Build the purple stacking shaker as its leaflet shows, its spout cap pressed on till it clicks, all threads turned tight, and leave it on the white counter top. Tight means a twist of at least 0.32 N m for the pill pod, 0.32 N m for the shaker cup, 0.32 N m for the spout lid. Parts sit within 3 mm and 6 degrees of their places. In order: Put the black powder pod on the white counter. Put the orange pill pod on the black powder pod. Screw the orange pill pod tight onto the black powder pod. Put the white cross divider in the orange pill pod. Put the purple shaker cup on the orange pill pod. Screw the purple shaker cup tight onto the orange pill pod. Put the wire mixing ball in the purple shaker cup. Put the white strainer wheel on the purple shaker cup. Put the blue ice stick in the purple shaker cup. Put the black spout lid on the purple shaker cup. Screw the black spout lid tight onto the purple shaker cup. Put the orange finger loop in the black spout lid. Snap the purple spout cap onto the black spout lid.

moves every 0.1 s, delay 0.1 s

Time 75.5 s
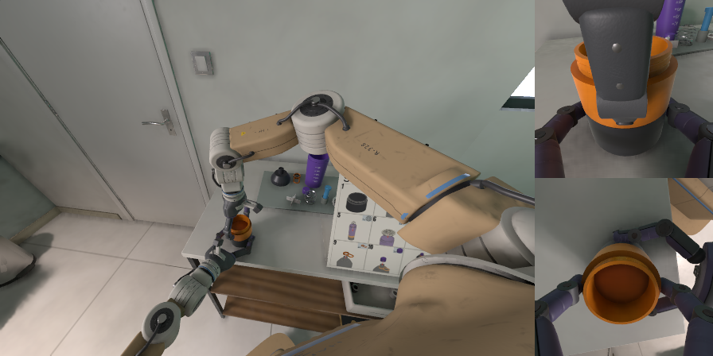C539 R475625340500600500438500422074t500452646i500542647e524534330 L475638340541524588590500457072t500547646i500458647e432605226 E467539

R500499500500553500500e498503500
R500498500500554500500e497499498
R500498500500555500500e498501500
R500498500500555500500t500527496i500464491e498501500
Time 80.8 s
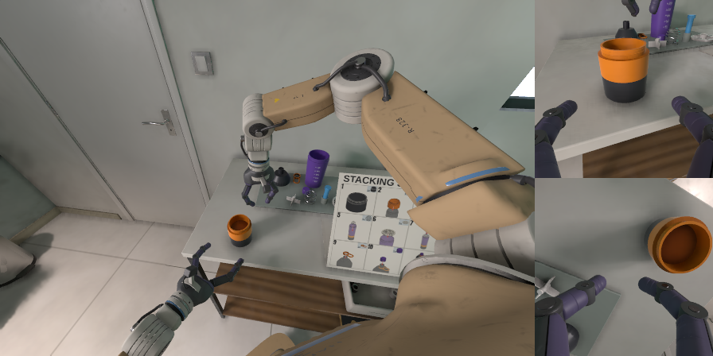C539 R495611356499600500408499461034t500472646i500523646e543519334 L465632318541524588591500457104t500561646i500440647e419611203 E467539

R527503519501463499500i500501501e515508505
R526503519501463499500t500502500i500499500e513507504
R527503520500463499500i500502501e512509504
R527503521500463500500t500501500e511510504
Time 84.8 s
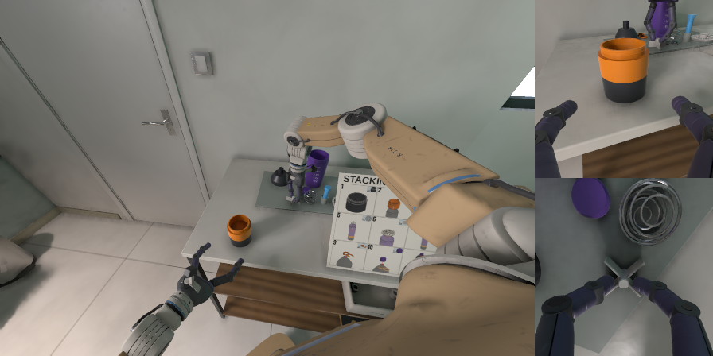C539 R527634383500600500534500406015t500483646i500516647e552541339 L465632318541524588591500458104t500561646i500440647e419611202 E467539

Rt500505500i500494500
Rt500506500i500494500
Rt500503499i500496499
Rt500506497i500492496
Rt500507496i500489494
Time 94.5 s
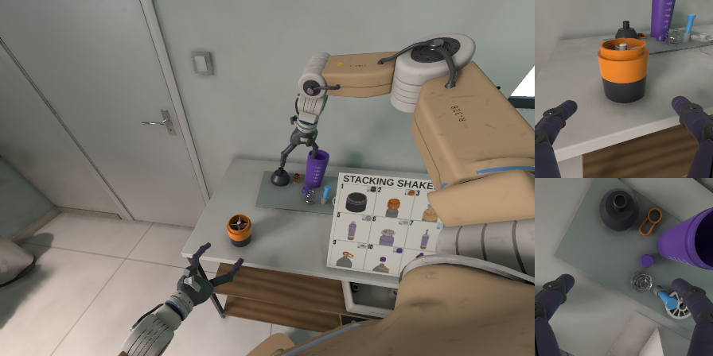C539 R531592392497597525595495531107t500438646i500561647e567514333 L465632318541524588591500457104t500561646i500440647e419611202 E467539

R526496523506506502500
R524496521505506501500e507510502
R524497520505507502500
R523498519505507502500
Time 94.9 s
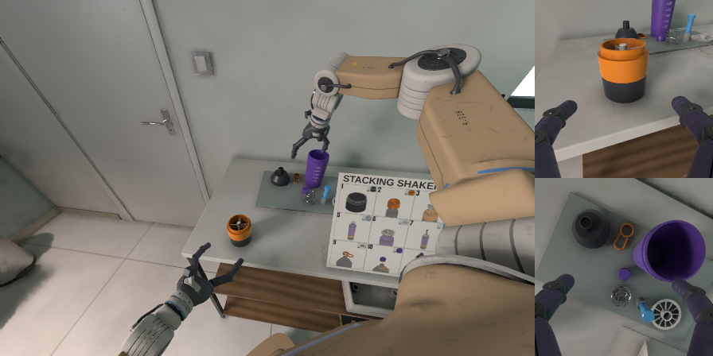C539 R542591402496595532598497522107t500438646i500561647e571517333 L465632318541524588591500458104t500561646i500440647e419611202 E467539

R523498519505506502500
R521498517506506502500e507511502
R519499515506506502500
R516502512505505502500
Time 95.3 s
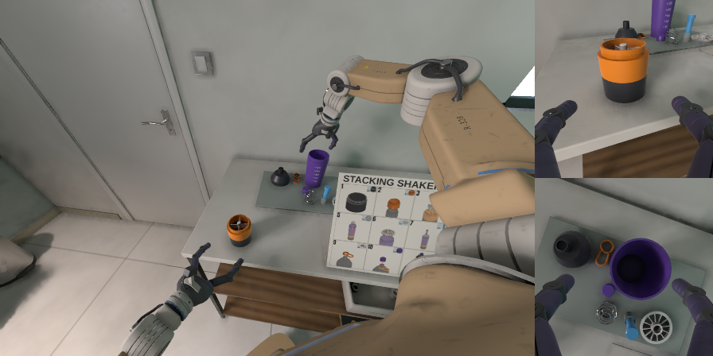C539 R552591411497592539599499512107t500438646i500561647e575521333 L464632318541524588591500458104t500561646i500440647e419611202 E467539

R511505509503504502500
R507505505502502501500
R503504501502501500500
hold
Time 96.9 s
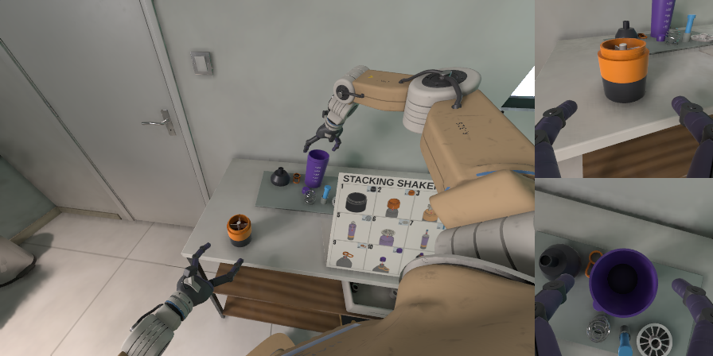C539 R555596414497590543600500508107t500438646i500561647e577525334 L464632318541524588591500458104t500561646i500440647e419611202 E467539

R500521498
R499521497
R499518498
R500514498
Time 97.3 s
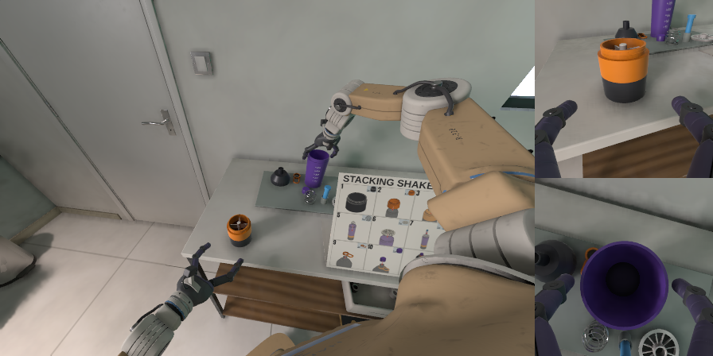C539 R555606414497591542600500508107t500438646i500561647e577530335 L464632318541524588591500458104t500561646i500440647e419611202 E467539

R500508498
R500503498
hold
hold
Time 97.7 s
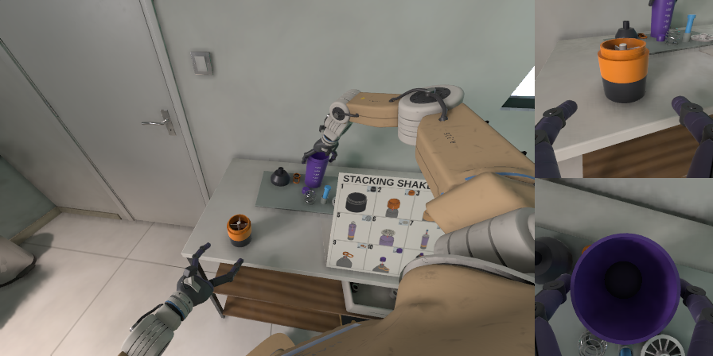C539 R555610414497590543600500508107t500438646i500561647e577531335 L464632318541524588591500458104t500561646i500440647e419611202 E467539

Rt500508500i500494500
Rt500514500i500488500
Ri500488500
Ri500488500
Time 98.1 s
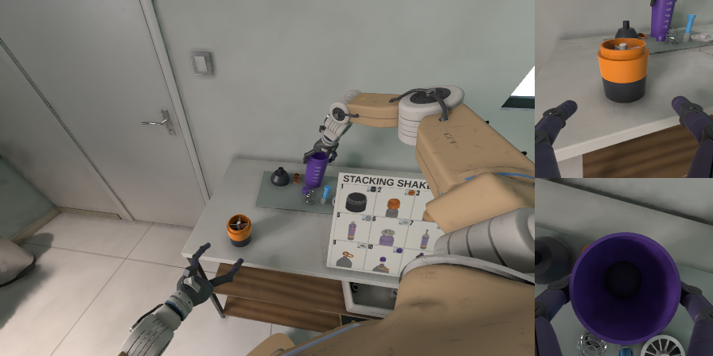C539 R555610414497590543600500508087t500448646i500553646e577531335 L464632318541524588591500458104t500561646i500440647e419611202 E467539

Rt500496501i500494501
Rt500507501i500479499
Rt500520500i500465496
Rt500526498i500463494
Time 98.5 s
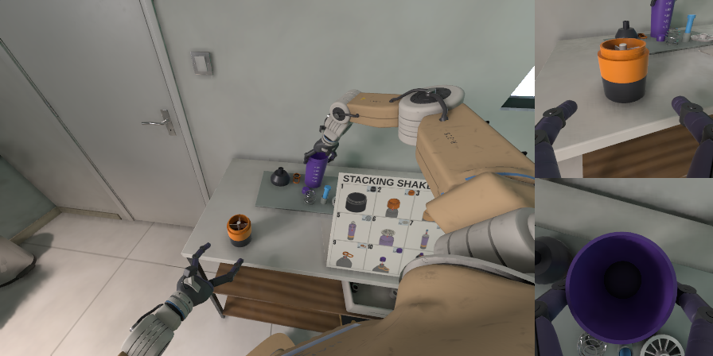C539 R555609414497590543600500508085t500447647i500548647e577531335 L464632318541524588591500458104t500561646i500440647e419611202 E467539

R499498498t500529497i500459492
R499497498t500530496i500459491
R499494498
R500487498t500528497
R500481498
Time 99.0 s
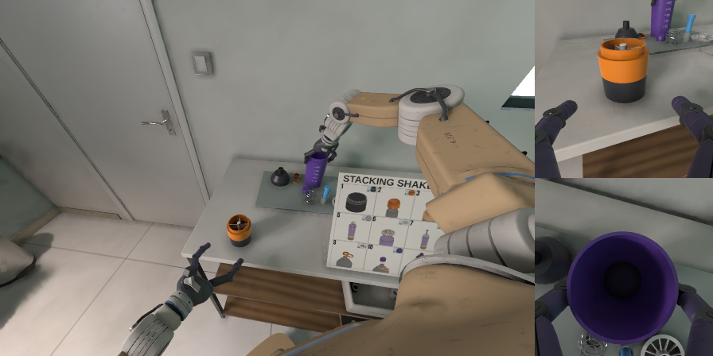C539 R555608414497590542600500508083t500448646i500549646e578530334 L464632318541524588591500458104t500561646i500440647e419611202 E467539

R500476498
R500475498
R499479498
R499485498
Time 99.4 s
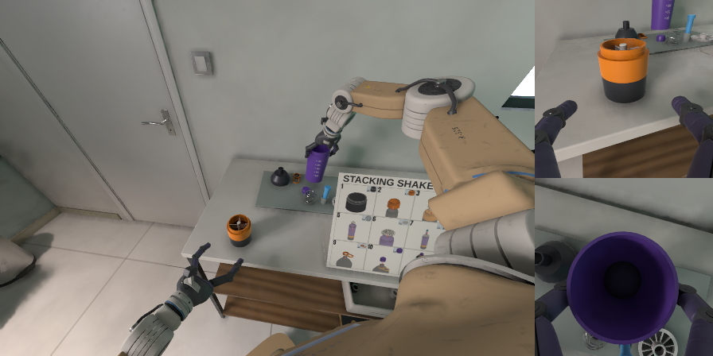C539 R555599414496590543600500508083t500448646i500549646e577526334 L464632318541524588591500458104t500561646i500440647e419611202 E467539

R500492498
hold
hold
hold
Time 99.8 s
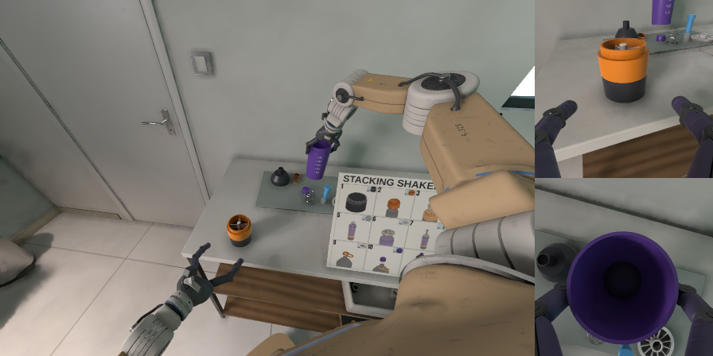C539 R555597414497590543600500508083t500448646i500549646e577525334 L464632318541524588591500458104t500561646i500440647e419611202 E467539

R497494494500498500500 L499496498
R493490490500497500500 L499493498
R487484483499494500500 L499488498
R481480476499492499500 L499483498
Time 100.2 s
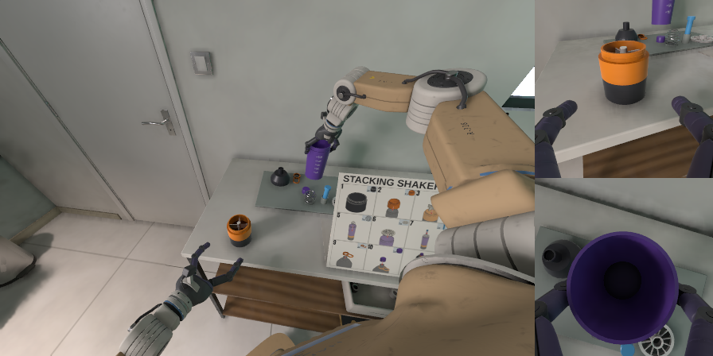C539 R552594410494591542599500513083t500448646i500549646e579523332 L464629318541524588591500457104t500561646i500440647e418611202 E467539

R476479469499491499500 L498482497
R472480465499489500500 L498483497
R472483463498489500500 L499487498
R472486463498490500500 L500490499
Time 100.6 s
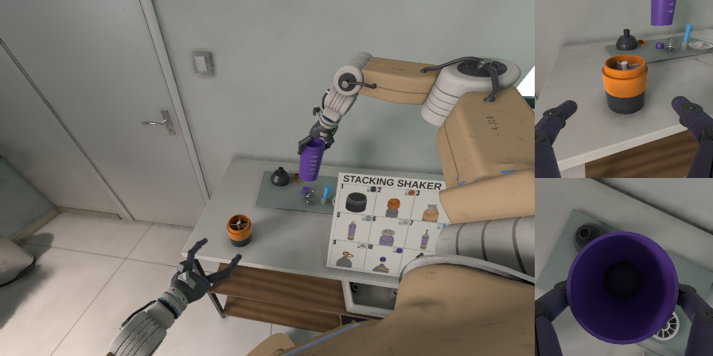C539 R540586396489591540596499529083t500448646i500548646e584519329 L464623318541524588591500458104t500561646i500440647e417610202 E467539

R473490463499491500500
R473492462499491500500t500527497i500460492e499492497
R472493462499490500500e497491498
R471494460498490500500e495494500 L499498498
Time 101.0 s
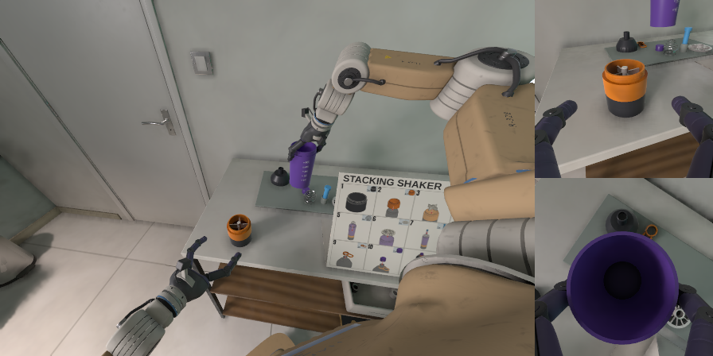C539 R528583380484591538591499542084t500448646i500548647e585516328 L464622318541524588591500458104t500561646i500440647e416610202 E467539

R472495461499491500500e493493500
R472496462499490500500e491487498
R472496462499490501500e489486498
R471496461499490501500e487489500
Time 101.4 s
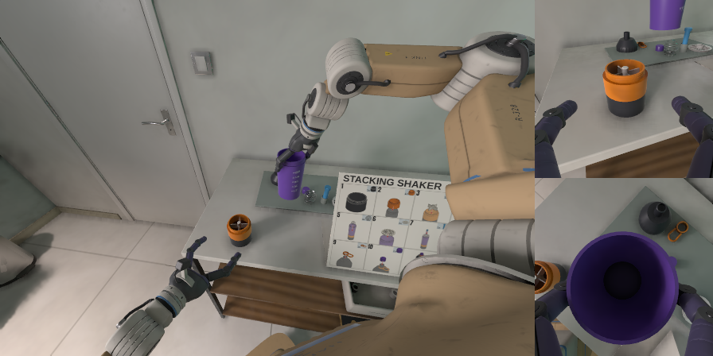C539 R515581364478591535584499555083t500448646i500548647e581511327 L464621318541524588591500458104t500561646i500440647e416610202 E467539

R471496461499489501500e485491501
R471496462500488501500e484491501
R474495466500488501500
R477495471500490501500
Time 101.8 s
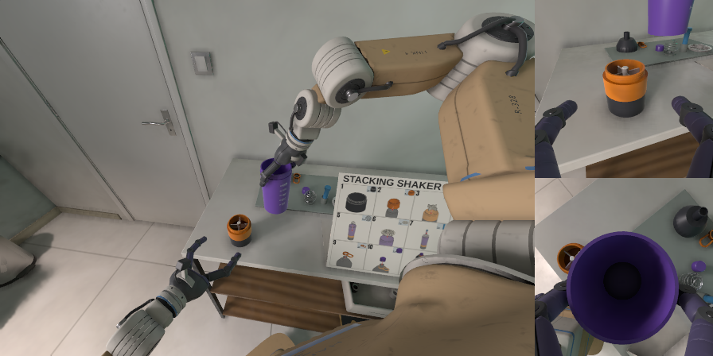C539 R503580349472591531573500568083t500448646i500548647e575507327 L464622318541524588591500458104t500561646i500440647e417610202 E467539

R483495478500492501500
R490496487500495500500
R495497493
hold
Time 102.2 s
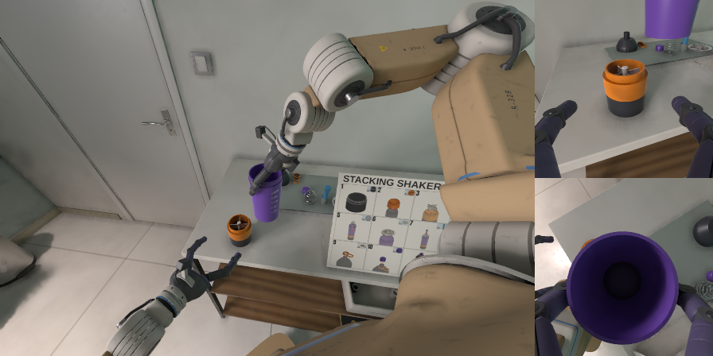C539 R498579343469591529568500574084t500448646i500548647e571505328 L464622318541524588591500458104t500561646i500440647e417610202 E467539

hold
hold
hold
R500500499 L502500502
R501502499500499500500 L504501507
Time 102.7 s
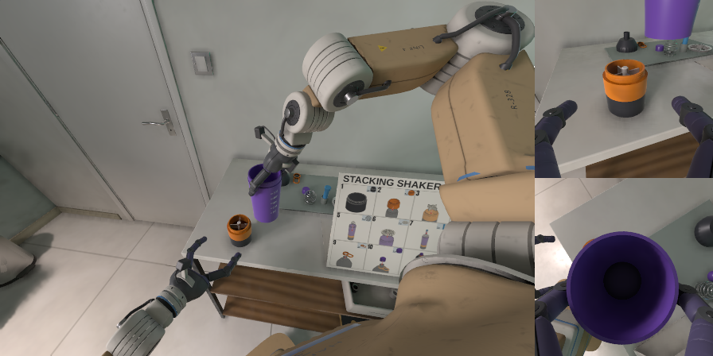C539 R498580343469591529568500574083t500448646i500548647e571505328 L464622318541524588591500457104t500561646i500440647e417610203 E467539

R501506498 L507503513
R501508498500500501500 L510505519
R501508499 L511506523
R501508499 L512507525
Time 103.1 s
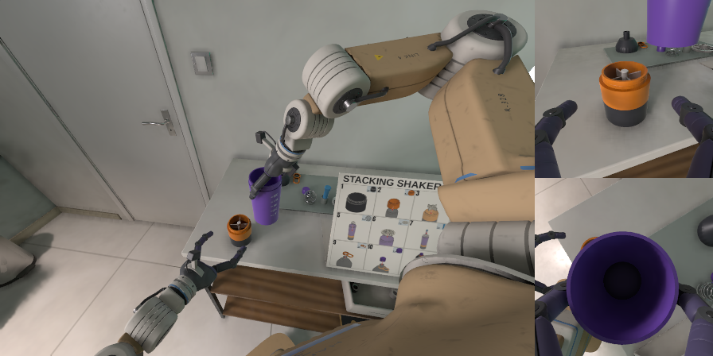C539 R498584343468591528567501574083t500448646i500548647e572508329 L468625327541524588590500457104t500561646i500440647e422610211 E467539

R500505498 L512506524
R500502497 L511505522
L509504518
L507502513
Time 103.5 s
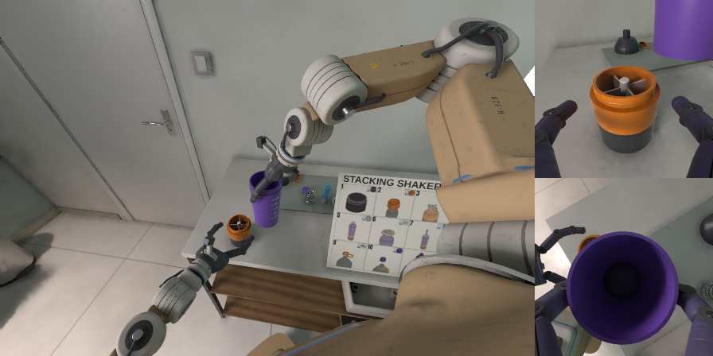C539 R499586343468591528567500574083t500448646i500548647e571509329 L473628337541524588590500457104t500561646i500440647e428607221 E467539

R499498499 L504501508
L502500504
hold
hold
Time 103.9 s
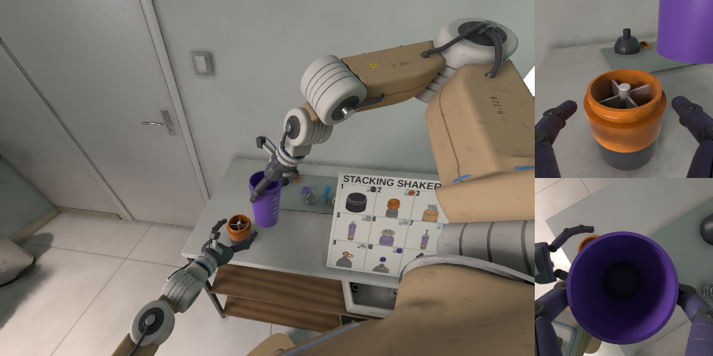C539 R498586343468591528567500574083t500448646i500548647e571509329 L474628340541524588591500457104t500561646i500440647e429606224 E467539

hold
R500498498 Lt500490500i500506500
Lt500484500i500512500
Lt500487500i500512500
Lt500494500i500512500
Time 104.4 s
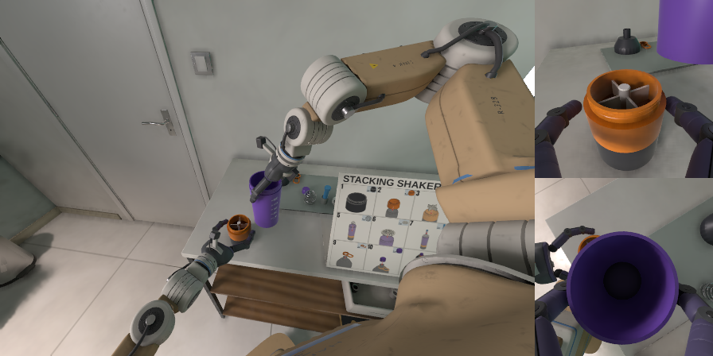C539 R498586343468591528567501574083t500448646i500548647e571509329 L474628340541524588591500458080t500547646i500450647e429606224 E467539

Lt500507500i500503500
Lt500497501i500516499
Lt500484500i500531496
Lt500473497i500540491
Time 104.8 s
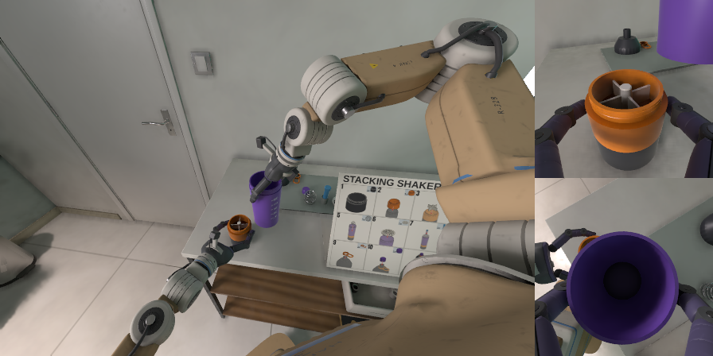C539 R498586343468591528567501574083t500448646i500548647e571509329 L474628340541524588591500458075t500549647i500458646e429606224 E467539

Lt500473496i500537491
Lt500469495i500539489
Lt500470495
Lt500472496i500538490
hold
R499498498
R494498497 Lt500473496i500537491
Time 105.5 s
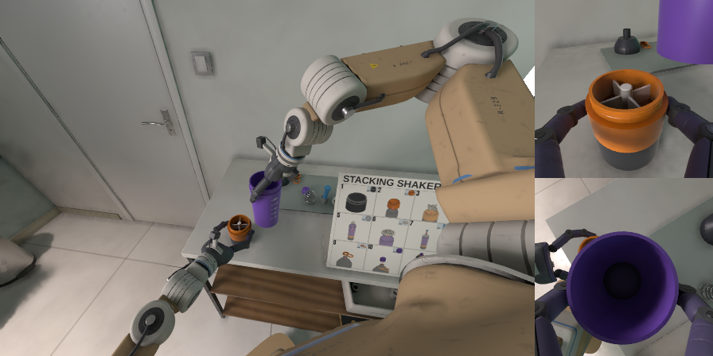C539 R498586343468591528567500574083t500448646i500548647e571509329 L474628340541524588591500458073t500548646i500458646e429606224 E467539

R488498497
R480498496
R473499495e471494500
R470499494
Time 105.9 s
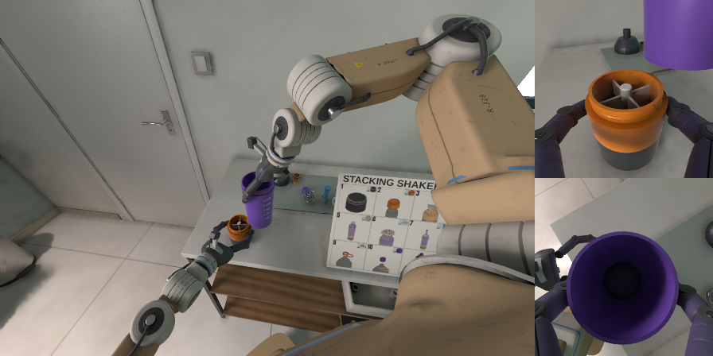C539 R490586342469591528567500574083t500448646i500548647e562507330 L474628340541524588591500458073t500548646i500458647e429606224 E467539

R471499494
R473500495500500500500
R477501496
R485503496
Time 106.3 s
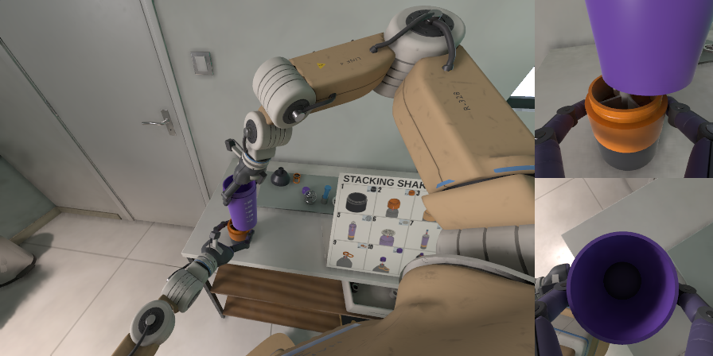C539 R478587340469591528567500574083t500448646i500548647e550506329 L475628340541524588591500458073t500548646i500458647e430606224 E467539

R493505497
R498506498
R500506499
R501505498
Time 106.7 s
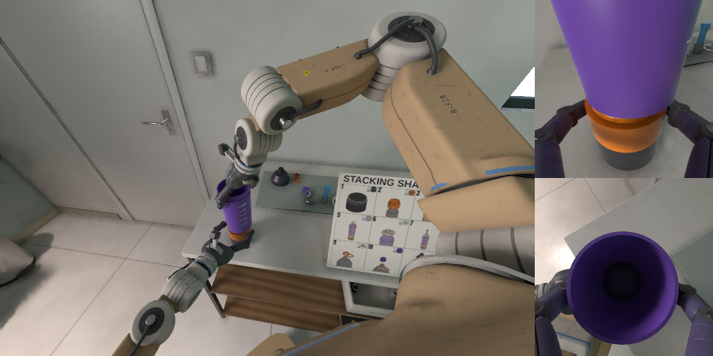C539 R476590340469591528567500574083t500448646i500549646e547508330 L475628340541524588591500458073t500548646i500457647e430606224 E467539

R501505498
R500506499 Li500539490
R500506500
R500506500t500526498i500461493
hold
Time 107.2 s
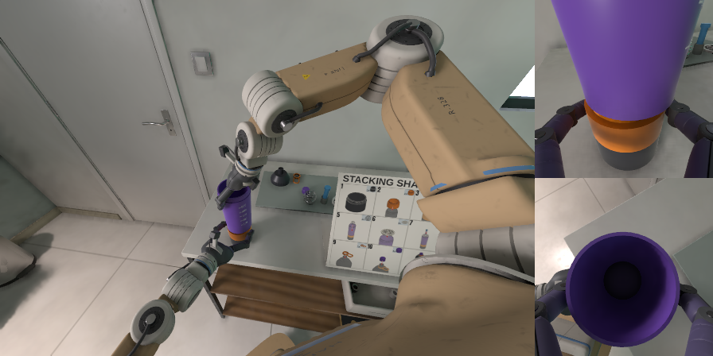C539 R476590341468590528567500574083t500448646i500549646e547508331 L474628340541524588591500458073t500547646i500457647e429606225 E467539

hold
R500505499t500525499i500462494
R500503499
R500501500
R499499500t500525498
R499497500t500526498i500462493
R499496500
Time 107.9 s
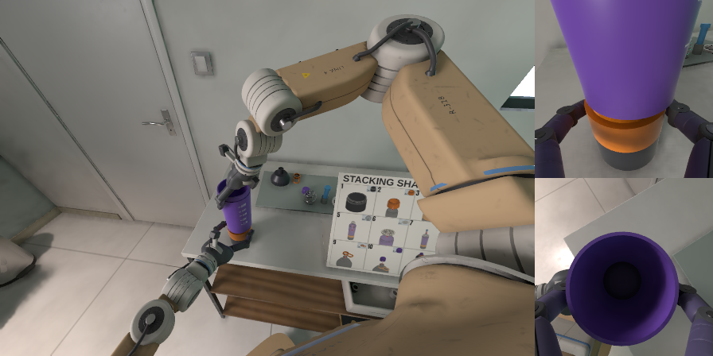C539 R476590341469591528567500574084t500448646i500548646e547508330 L475628340541524588591500457073t500547646i500457647e429606224 E467539

hold
R499497499
hold
hold
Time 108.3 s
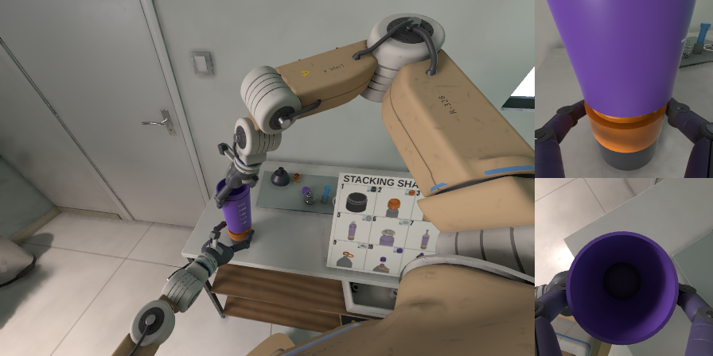C539 R476589341469591528567500574084t500448646i500548646e547508330 L475628340541524588591500458073t500547646i500457647e430606224 E467539

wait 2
R500498499
R500499499
R500501500
R499502499
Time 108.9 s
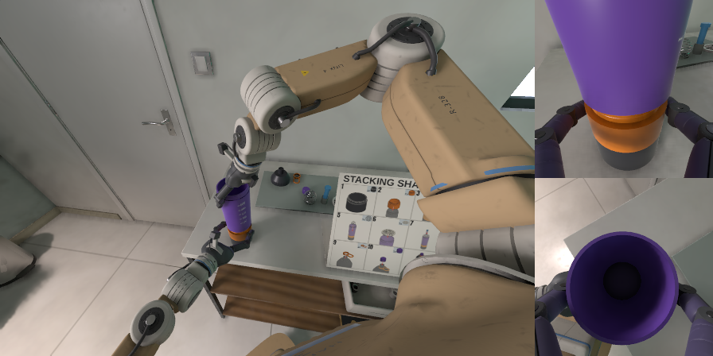C539 R476589341469591528567500574084t500448646i500548646e547508330 L475628340541524588591500458073t500547646i500457647e430606224 E467539

R499503499
R500503498
R500502498
R500501498
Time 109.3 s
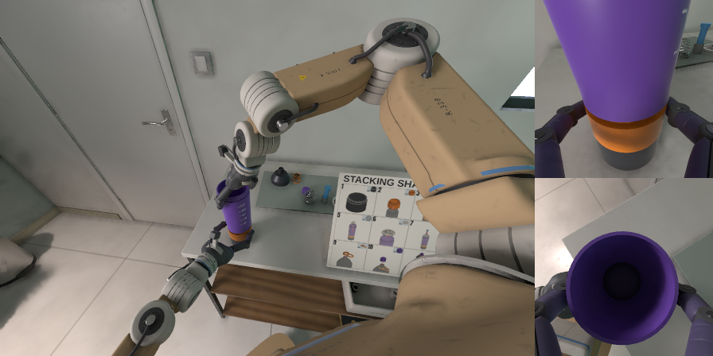C539 R476591341469591528567500574084t500448646i500548646e547509330 L475628340541524588591500458073t500547646i500457647e430606224 E467539

R500501499
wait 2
R499501499t500513500i500480499
Rt500501500i500500501
Rt500498500i500502500
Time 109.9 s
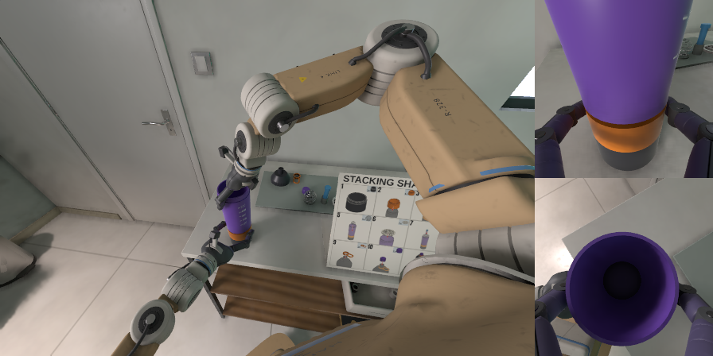C539 R476592341469591528567500574085t500447646i500549646e547509331 L474628340541524588591500458073t500547646i500457647e429606224 E467539

Rt500496500i500504500
Rt500491500i500510500
Rt500491500
Rt500496500i500506500
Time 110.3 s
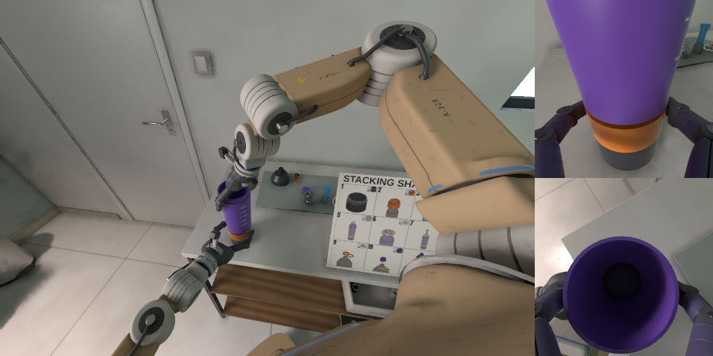C539 R476592341469591528567500574099t500440646i500556647e547509331 L475628340541524588591500457073t500547646i500457647e430606224 E467539

Rt500501501
hold
Rt500502500
R500498498499500499500
R500498498498500498500
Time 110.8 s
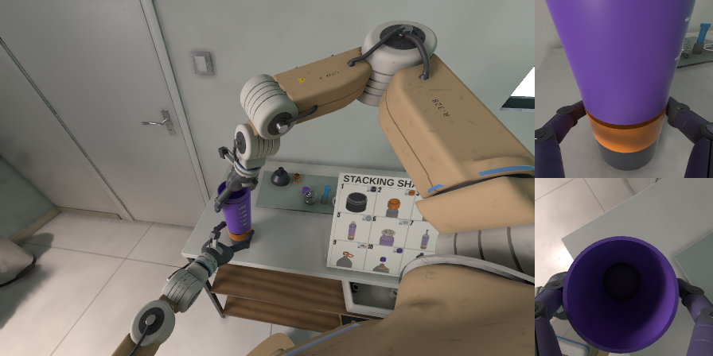C539 R476592341469591527567501574103t500440646i500560647e546509331 L475628340541524588591501458073t500547646i500457647e430606224 E467539

R499498499496500495500
R498498499493500491500
R498498499491499489500
R498498499489500488500
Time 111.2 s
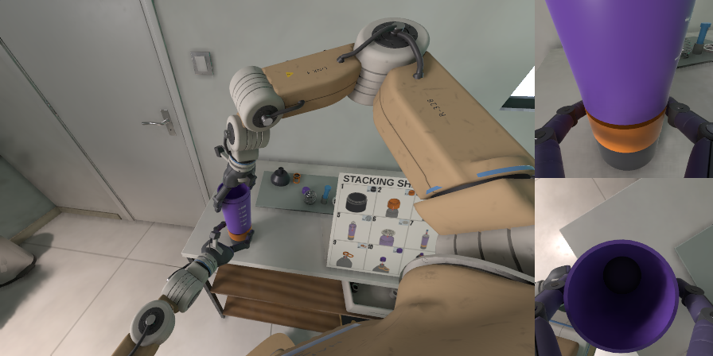C539 R475592341480596518567500574102t500440646i500560647e541509329 L475628340541524588591500458073t500547646i500457647e430606224 E467539

R499498499489500487500
R499498498490500488500
R498498498492500491500
R499498498495500494500
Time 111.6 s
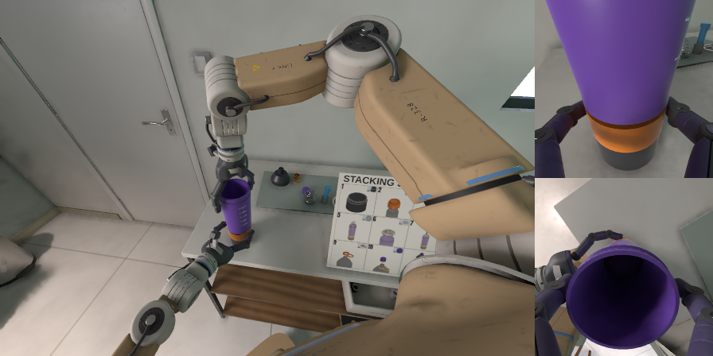C539 R475592341496600502567501574102t500440646i500560647e529509325 L475628340541524588591500458073t500548646i500457647e430606224 E467539

R500498498497498496500
R500498499499494498500
R501499499500491500500
R501499499500490500500
